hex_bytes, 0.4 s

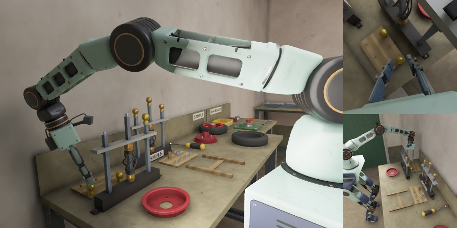R -278 293 667, 30 94 17, 53 -1 -85, 45. Base. Camera 369, 0 15 99, 100 3 0

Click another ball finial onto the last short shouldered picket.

7C27FC975800800800ABA800800800
